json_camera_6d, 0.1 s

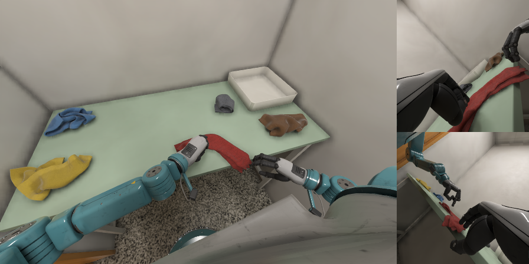R 225 134 528, -61 14 78, -59 -73 -33, 42, tips 15 19 124, 21 75 125, 4 75 125. L 27 57 532, 35 8 93, -44 89 9, 0, tips 21 -44 80, 17 -48 124, 6 -44 75. Base. Head -22 52. Camera 1305, 0 -61 -79
{"right": {"position": [0.225, 0.134, 0.528], "rotation": [-0.526, 0.665, -0.530, -0.592, -0.734, -0.333], "gripper": 0.042, "thumb": [0.015, 0.019, 0.124], "index": [0.021, 0.075, 0.125], "middle": [0.004, 0.075, 0.125]}, "left": {"position": [0.027, 0.057, 0.532], "rotation": [0.825, 0.446, -0.346, -0.444, 0.892, 0.090], "gripper": 0.000, "thumb": [0.021, -0.044, 0.080], "index": [0.017, -0.048, 0.124], "middle": [0.006, -0.044, 0.075]}, "base": [0.000, 0.000, 0.000], "head": [-0.385, 0.908]}

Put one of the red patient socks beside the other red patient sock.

{"right": {"position": [0.225, 0.134, 0.529], "rotation": [-0.526, 0.665, -0.530, -0.592, -0.734, -0.333], "gripper": 0.041, "thumb": [0.015, 0.019, 0.124], "index": [0.021, 0.074, 0.125], "middle": [0.004, 0.075, 0.125]}, "left": {"position": [0.027, 0.057, 0.533], "rotation": [0.826, 0.445, -0.346, -0.443, 0.892, 0.090], "gripper": 0.000, "thumb": [0.021, -0.044, 0.080], "index": [0.017, -0.048, 0.125], "middle": [0.006, -0.044, 0.075]}, "base": [0.000, 0.000, 0.000], "head": [-0.382, 0.908]}
